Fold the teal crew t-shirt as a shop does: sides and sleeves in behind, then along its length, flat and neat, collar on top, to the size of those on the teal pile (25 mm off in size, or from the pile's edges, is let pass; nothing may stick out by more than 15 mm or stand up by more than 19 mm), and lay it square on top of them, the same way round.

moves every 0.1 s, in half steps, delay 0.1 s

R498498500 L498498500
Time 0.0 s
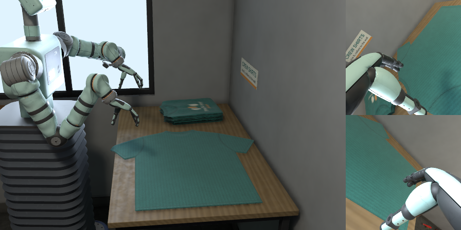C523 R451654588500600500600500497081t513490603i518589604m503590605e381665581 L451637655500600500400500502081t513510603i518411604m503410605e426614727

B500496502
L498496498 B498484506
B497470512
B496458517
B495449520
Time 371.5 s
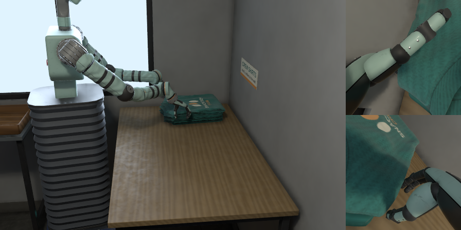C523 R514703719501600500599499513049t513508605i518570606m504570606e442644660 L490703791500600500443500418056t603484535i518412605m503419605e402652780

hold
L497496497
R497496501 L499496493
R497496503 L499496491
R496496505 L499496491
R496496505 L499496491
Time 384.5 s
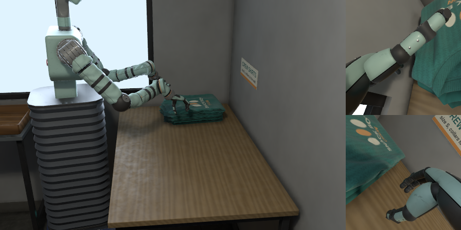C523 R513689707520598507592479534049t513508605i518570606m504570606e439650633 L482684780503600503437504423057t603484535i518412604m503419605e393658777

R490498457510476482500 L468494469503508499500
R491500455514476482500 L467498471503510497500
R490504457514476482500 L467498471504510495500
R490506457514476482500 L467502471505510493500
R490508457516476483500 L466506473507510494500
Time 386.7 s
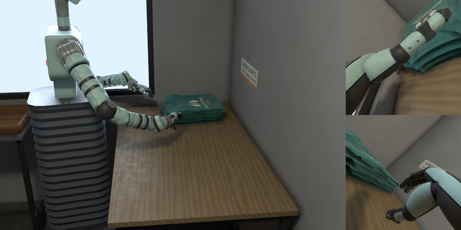C523 R508695680540574554544433560049t513508605i518570606m504570606e430645604 L460690761516598513422521440057t603484535i518412604m503419605e371665778

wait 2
Rt504502500i500503500m500501500
Rt525513499i501516498m500510501
R497496501t543534489i503532491m500529499
Rt543553474i504539483m500545490
Rt519562462i503530483m500545481
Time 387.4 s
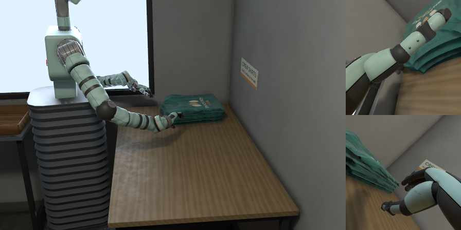C523 R508695680540574554544433560052t535519604i519585604m503581607e430645604 L460690761516598513422521440057t603484535i518412604m503419605e371665779

Rt494552466i502518487m500531482
Rt486531478i501508493m500515488
Rt488513492i501506493m500506494
Rt492505498i501504495m500502497
R498498504499502502500t496502500 L504496502
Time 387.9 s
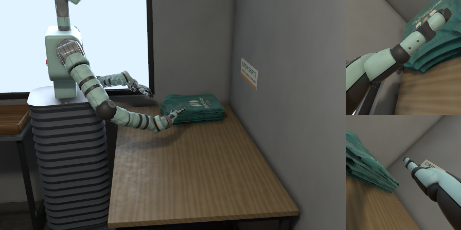C523 R508695680540574554544433560024t551585563i522617585m503627588e430645604 L460690761516598513422521440057t603484535i518412604m503419605e371665779

R500498511497504503500m500502497 L510492502497498501500
R499500517494506504500 L516488504497494503500
R500502522493508506500 L519486506497494503500
R500502526492510508500 L521486507498494504500
R498502530492510508500t501500500 L526486506497492503500
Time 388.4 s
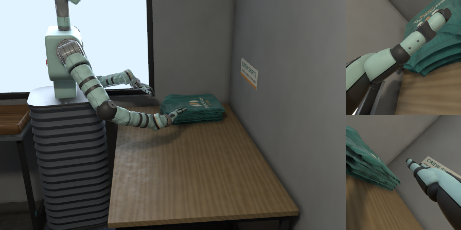C523 R508696684540578549550437560023t547587563i523620581m503626589e430646606 L464688762514598511424518437057t603484535i518412604m503419605e376665775

R498500532492512509500 L528486510497492503500e538492497
R498500536490512509500 L528486510497492503500e544486508
R496502540489512511500t498501500 L531486513496492505500e543484505
R497500542489512511500t497501500 L533488514496490505500e543482501
R497498544487514510500 L534490512496490505500e545478506
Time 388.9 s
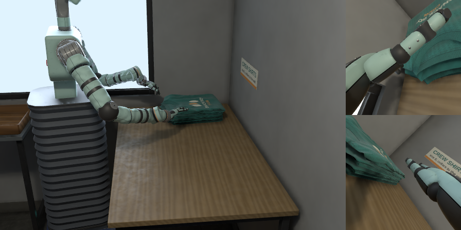C523 R508698693537585537562448559023t547587563i523620581m503626589e431649613 L473685764509599508429512431057t603484535i518412604m503419605e387662775

R496498546487514510500 L533492514496490505500e543478507
R495498548489514511500t501500500 L532496516494490504500e541478506
R495496548491516511500 L532496516495492502500e541476511
R493494547491516511500 L532496518497492503500e538474512
R492494549492514509500t501500500 L531498520497492503500e535476504
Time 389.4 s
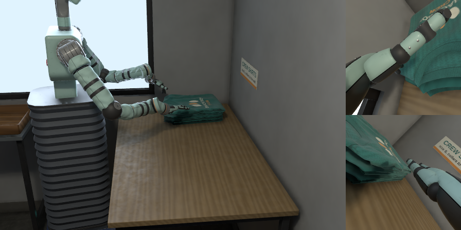C523 R507699705531592523575461554023t546587563i523620581m503626589e432654626 L482685768504600505435506424057t603484535i518412604m503419605e398655777

R493494547493514510500 L529500519495492502500e530480500
R494494545494514508500t501500500 L526500515496492500500e527482498
R493494543494512508500 L522500514497494501500e524482499
R492492540495510507500 L520500515497494501500
R492494534495510507500t501500500 L518500514497494501500
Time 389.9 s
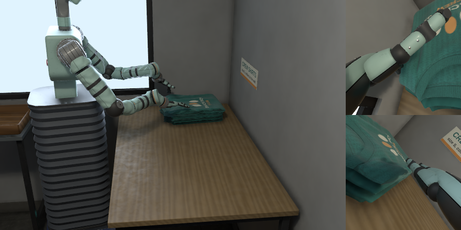C523 R506698718525596514584471546023t547587563i523620581m503626589e432656642 L490686773501600501441501419057t603484535i518412604m503419605e405650777

R495496528496508505500t499500500 L515500511497496501500
R496496520498506504500 L509502508
R497500512t500500499 L505504504500498500500
R498506506t499501500 L500508500
R499510502 L498510499
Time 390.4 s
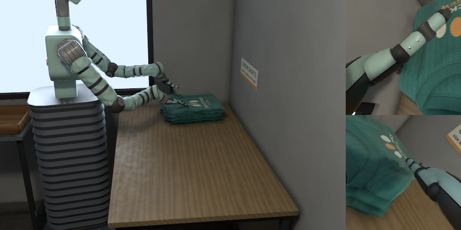C523 R505698724522597511588476542024t548587562i523620581m503626589e432655648 L494688775499600500444499417057t603484535i518412604m503419605e408648777

R499512502 L497514501
R499512502t501500500 L498516504
R500514500t500499500 L498516504
R498514499 L498516504
R498514499t499500500 L498516504
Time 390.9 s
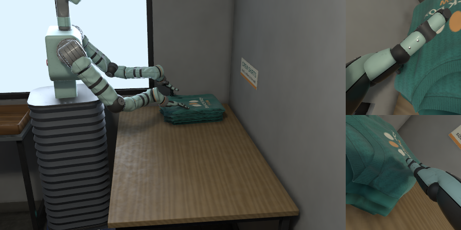C523 R505702724522597510588476542024t548587562i523620581m503626589e432655650 L494692776499600500444500417057t603484535i518412604m503419605e408648777

R498514499 L496516505
R498514499t499501500 L496514505
R498514499t499501500 L496512505
R498510499t499501500 L498510506
R499508497t501500500 L496508505
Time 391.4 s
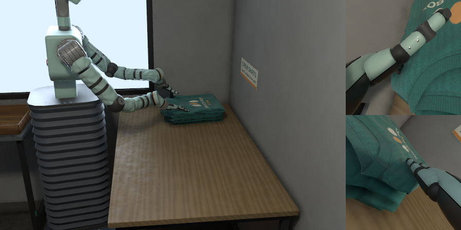C523 R505707724522597511588475542023t547587562i523620581m503627589e432655651 L493697777500600500444500417057t603484535i518412604m503419605e407648777

R499506497m501503496 L497504501
Rm501503496 L498502499
Rm500503495
R498498499m500502496
Rt499500500m500502495
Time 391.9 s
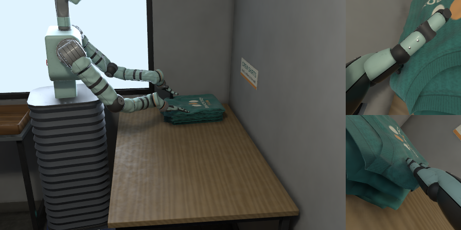C523 R505709724522597511587475542025t548587562i523620581m504629586e431655651 L493699778500600500444500417056t603484535i518412604m503419605e407649777

Rm500502495
Rm500502495
Rm500500499
Rm500498503
Rm500496506
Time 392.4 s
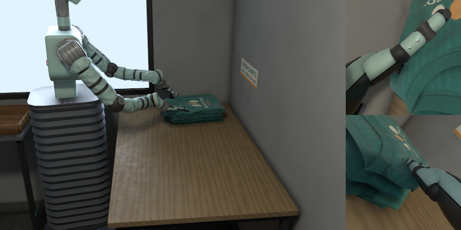C523 R505709724522597511587475542026t547587562i523620581m504630582e432655651 L493699778500600500444500417056t603484535i518412604m503419605e407649777

Ri499500500m500498504
hold
hold
R499498497
hold
hold
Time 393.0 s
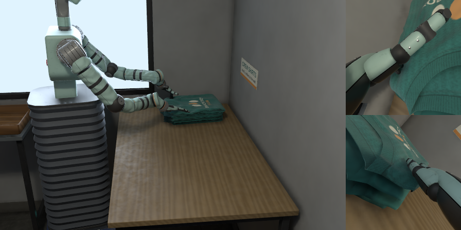C523 R505709724522597511587475542025t547587562i522620581m504629585e431655651 L493699778500600500444500417056t603484535i518412604m503419605e407649777

hold
R500500500
R500502500 L497500501
R498502499 L497502501
Ri501500500 L498502499
R498500499m500499502 L498502499
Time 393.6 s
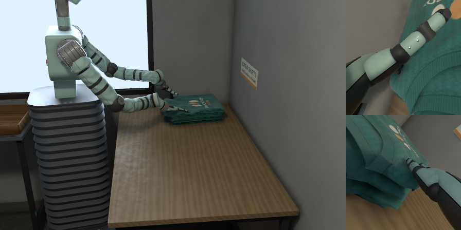C523 R505709724523597511587475542025t547587562i522621581m504629585e431655652 L493699778500600500444500417056t603484535i518412604m504419605e407649777

Ri500500501
hold
Rm500499501
Ri500499501
Ri500499501
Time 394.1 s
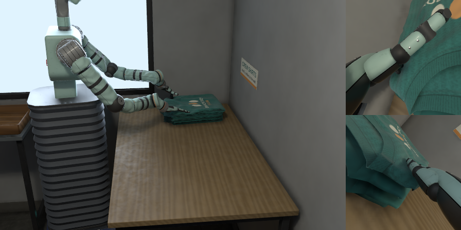C523 R505709724523597511587475542025t547587562i522621581m504629586e431655652 L493699778500600500444500417057t603484535i518412604m504419605e407649777

Ri500499501
Rm499500499
hold
Rm499500498
R500498500m500500498
R500490500m500500498e510494496 L498498499
R498480499m500500497 L498496499
R498470499m500500497 L500494500
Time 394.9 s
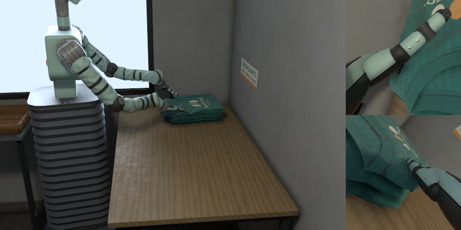C523 R505708724523597511587475542025t547587562i522620582m503629586e432655650 L493699778500600500444500417057t603484535i518412604m504419605e407649777

R498466499m500502496 L497492501
R498468499i500500499m500500501 L496490500
R499474497m500500501 L498488499
R499482493502496496500m500499503 L498486499
R499488487503490493500m500500501 L498486499
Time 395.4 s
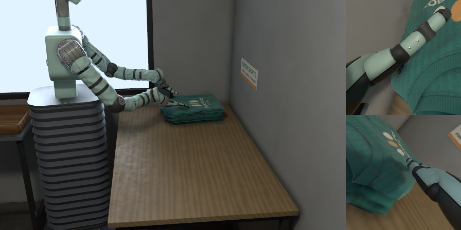C523 R505701723523597511587474543025t547587562i522620581m503629585e433655647 L493697778500600500444500417056t603484535i518412605m503419605e407649778

R499490478506488492500 L498486499
R500490470506488492500m500500499 L499484497
R502492460506488492500m500501498 L499484497
R501494452507488490500 L498484499
R502494449507486490500m500501498 L498484499
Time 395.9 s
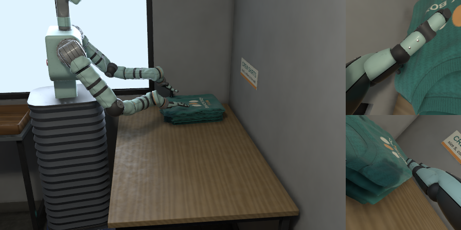C523 R506699714530594519579465551024t547587562i522620581m503628587e432655634 L493693778500600500444500417056t603484535i518412605m503419605e407649778

R503494447507486490500m500501499 L498484499
R500494448507486490500 L497484501
R501494452508486491500m500502497 L497484501
R502496455508488491500m500502497 L497486501
R502496460508488491500 L495486502
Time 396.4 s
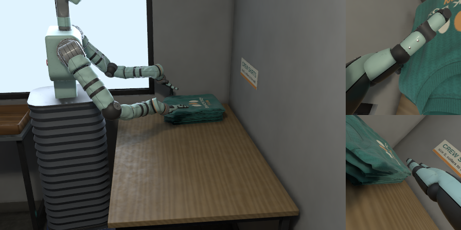C523 R507698701535589530568454557024t547587562i522620581m503628587e431652619 L493690778500600500444500417056t603484535i518412605m503419605e407649778

R500496463510488491500m500501498 L495484502
R498496464510488491500 L494484504
R500496465508490491500 L494486504
R500494470510490491500 L494488504
R499494471509490493500 L494488504
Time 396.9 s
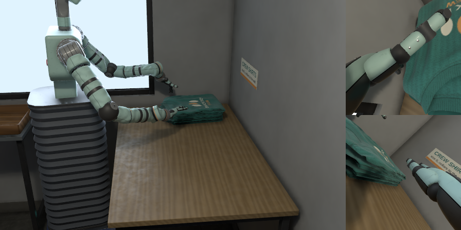C523 R508697692539583540558444560024t547587562i522620581m503627589e430649612 L492687779500600500444500417056t603484535i518412605m503419605e406649778

R499498471508490492500 L494488504
R498498475508490492500 L494488504
R497496477507492494500 L494488504
R498496480507494494500 L494490504
R497496481505494493500 L494492504
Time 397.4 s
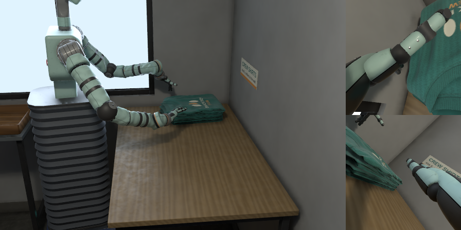C523 R508697685540577550548436560024t547587562i522620581m503627589e429647607 L491684780500600500444500417056t603484535i518412605m503419605e406650779

R497496486504494495500 L497492503
R498498488503494497500 L497492503
R499498493
L497496501
hold
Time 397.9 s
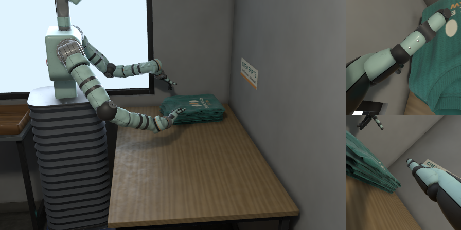C523 R508697682540574554544433560024t547587562i522620581m503627589e430646606 L491683780500600500444500417056t603484535i518412605m503419605e405650779

R497496501
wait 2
R497496501501500498500
R498496504
hold
R497496501
hold
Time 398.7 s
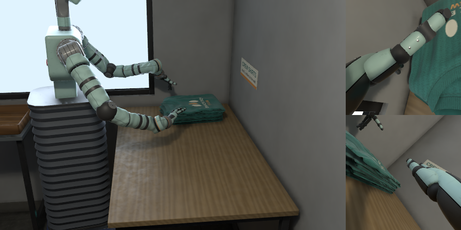C523 R508696683540574554544433560024t547587562i522620581m503627588e429647606 L491683780500600500444500417056t603484535i518412605m503419605e405650779

hold
L489494495501504498500
L479492487503506499500
L473492482503506499500
L470492479503508497500
L466492477503508497500
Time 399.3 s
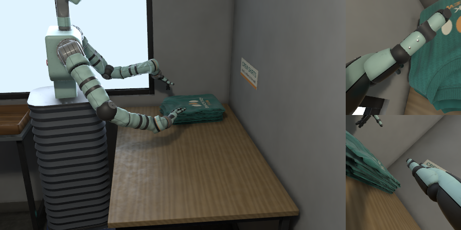C523 R507696683540574554544433560024t547587562i522620581m503627588e429646606 L486682776501600502439503421056t603484535i518412605m503419605e400653779

L463494476503510497500
L459496474503512497500e467518506
L458496471503510497500e467516506
L455498472504510495500
L453502472507512494500
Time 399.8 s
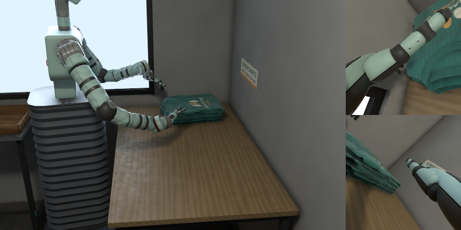C523 R507696683540574554544433560024t547587562i522620581m503627588e429646606 L477681770505600505433507426056t603484535i518412605m503419605e393658779

L453504472507512494500
L455506472504510495500
L458508476504510495500
L461510479504510495500e468506515
L465510481504508495500e471504516
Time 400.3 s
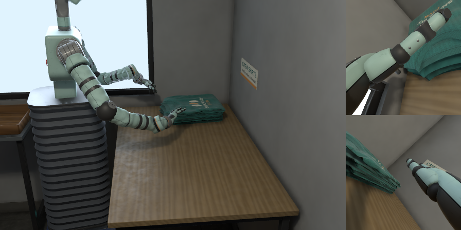C523 R507696682540574554544433560024t547587562i522620581m503627588e429646606 L464684762512599510425516436056t603484535i518412605m503419605e379663781

L468510482504508495500
L471510486503508497500
L476508490503506497500
L485502494
hold
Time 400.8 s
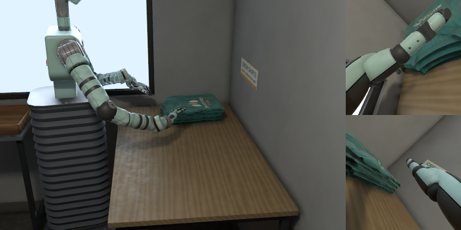C523 R507696683540574554544433560024t547587562i522620581m503627588e429646606 L458686758516598513422521441056t603484535i518412605m503419605e374663783

hold
Rm500502497
R498496499 L498498499t498486506i501487494m500479498
R495492496 L497496497t485460518i505468477m500453482
R492490492499502502500 L496492494t464441524i505469476m500460484
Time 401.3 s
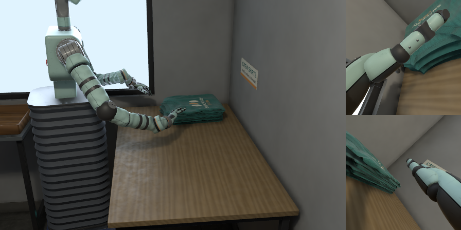C523 R507696682540574554544433560024t547587562i522620581m503627588e429646605 L458686758516598513422521441061t602472541i519399599m503398603e374663783

R491488490m500502497 L495490491500502500500t449442521i503480483m500478487
R490486487497502501500 L494490489t457462512m500493493
R488484486497502501500 L494488489500504500500m500495495
R487482486499502502500 L494488489
R488482482497504501500 L493488486500502500500t492497501i500499499
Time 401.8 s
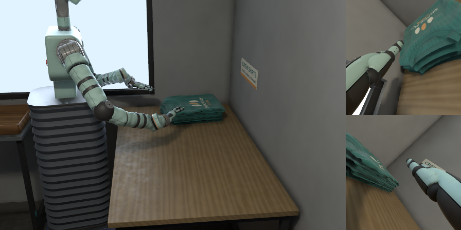C523 R505693678540576552546435560024t547587562i522620581m503627589e427644600 L457684755516598512421521442026t552415562i522380582m503372587e374664781

R486482481497504503500 L494486484500504500500
R484480480497504503500 L492486483
R484478480 L492486483500504500500
R485478479499502502500 L492486483500504500500e503500497
R483478478497504503500 L492484483500504500500
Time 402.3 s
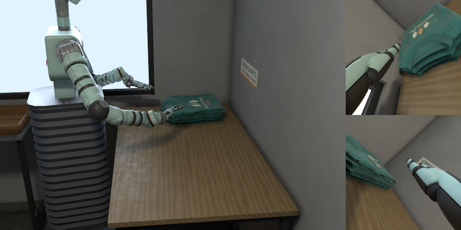C523 R501688672540578548550437560024t547587562i522620581m503627589e423640593 L455681750517598512419521445025t547413562i522379581m503371586e374665778

R483478480497504503500 L492484483498504499500
R483476478497504503500 L491484481498504499500
R483476478497504503500 L491484481500504500500
R483478478497504503500 L493484482500504500500
R485478479497504501500 L492484483500504500500
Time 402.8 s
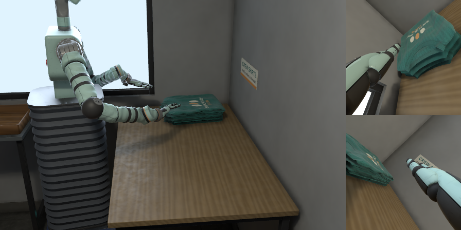C523 R497683665540581544554441560024t547587562i522620581m503627589e419635586 L453677744517598511417520448025t547413562i522379581m503371586e374666774

R485478479497504501500 L492484483500504500500
R484476480498504504500 L492486483500504500500
R483478480498504504500 L492486483500504500500
R484480480497504501500 L491486485500504500500
R485480483497502501500 L491486485500504500500
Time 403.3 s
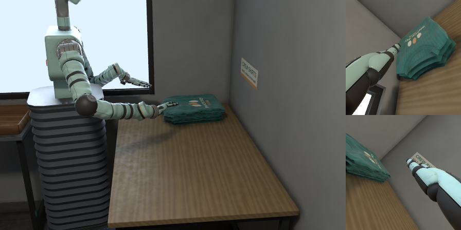C523 R494678660540582540558443559024t547587562i522620581m503627589e415631581 L452674740517598510415520451025t547413562i522379581m503371586e375666771

R487480484497502501500 L493486486
R487482486497502503500 L492488488500502500500
R488484486497502501500 L493488491500504500500
R490486487499502502500 L495490491
R491486490499502502500 L495490491498502499500
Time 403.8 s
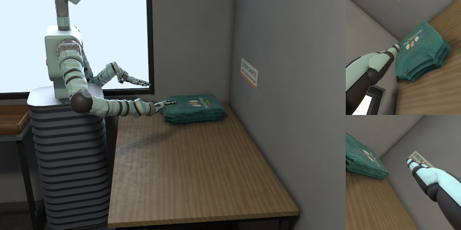C523 R491674655539584538560446559024t547587562i522620581m503627588e411625576 L451671736518598510414520454025t547413562i522379581m503371586e375667767

R492488492497502501500 L494492493e504500500
L495494496
hold
R497496501
hold
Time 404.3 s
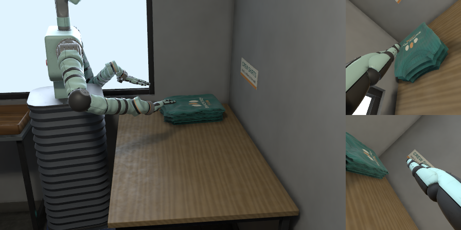C523 R490673653539585536561447559024t547587562i522620581m503627588e411623575 L450670734518598509413520454025t547413562i522379581m503371586e376667767

hold
hold
hold
hold
hold
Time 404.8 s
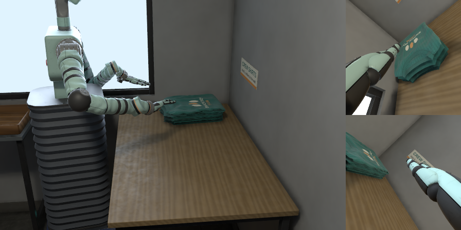C523 R490673653539585536561447559024t547587562i522620581m503627588e410623575 L450670734518598509413520454025t547413562i522379581m503371586e376667767

hold
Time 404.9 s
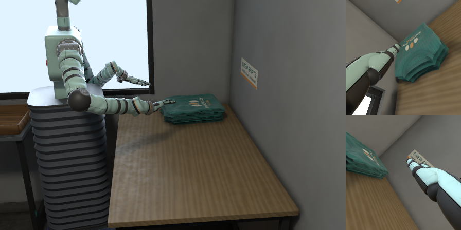C523 R490673653539585536561447559024t547587562i522620581m503627588e410623575 L450670734518598509413520454025t547413562i522379581m503371586e376667767

hold
hold
hold
hold
hold
hold
hold
hold
hold
Rm500502497
hold
hold
hold
Rm500502497
done
